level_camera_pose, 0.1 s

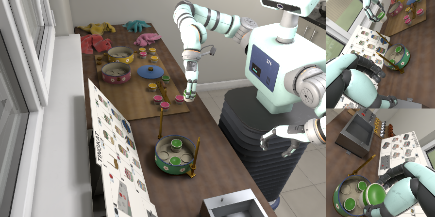R 127 526 760, 0 100 1, -12 1 -99, 38, tips 13 13 105, 18 63 106, 3 63 105. L 346 522 490, -7 100 4, 86 8 -50, 38, tips 13 -14 104, 18 -65 105, 4 -65 105. Base. Camera 796, 3 62 78, 100 -5 0
R532631440500600501488501401038t500500500i500500500m500500500 L587631372493600504586508450038t500500500i500500500m500500500 B500500500

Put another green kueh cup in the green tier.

R533632426500600500490500401023t500511498i500493499m500495499 L587631372493600504586509450038
